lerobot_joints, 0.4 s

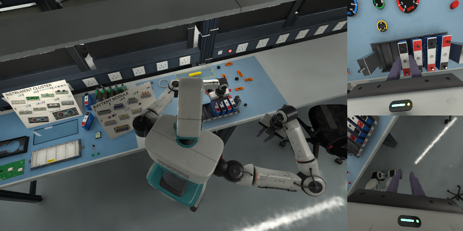R joints 103 75 -70 121 -70 115 66, 331 -337 1063, 1 0 -100, -25 -97 0, 33. L joints 85 -1 -94 53 89 -84 99, 548 -17 840, 0 -1 -100, 70 -72 1, 26. Torso joints 334. Base. Camera -219 -116 2004, 41 25 -87, 48 -88 -3
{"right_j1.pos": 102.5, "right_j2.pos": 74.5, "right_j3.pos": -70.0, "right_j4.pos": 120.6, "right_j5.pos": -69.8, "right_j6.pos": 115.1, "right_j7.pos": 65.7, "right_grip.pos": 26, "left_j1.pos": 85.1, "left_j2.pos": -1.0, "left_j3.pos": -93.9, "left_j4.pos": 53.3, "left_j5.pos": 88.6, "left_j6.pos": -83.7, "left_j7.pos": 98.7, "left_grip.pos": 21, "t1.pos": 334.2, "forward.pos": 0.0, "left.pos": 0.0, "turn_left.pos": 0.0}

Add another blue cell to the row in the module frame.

{"right_j1.pos": 102.5, "right_j2.pos": 74.6, "right_j3.pos": -70.0, "right_j4.pos": 120.6, "right_j5.pos": -69.8, "right_j6.pos": 115.1, "right_j7.pos": 65.7, "right_grip.pos": 26, "left_j1.pos": 84.2, "left_j2.pos": -1.1, "left_j3.pos": -94.2, "left_j4.pos": 53.1, "left_j5.pos": 87.9, "left_j6.pos": -83.0, "left_j7.pos": 98.9, "left_grip.pos": 32, "t1.pos": 334.3, "forward.pos": 0.0, "left.pos": 0.0, "turn_left.pos": 0.0}
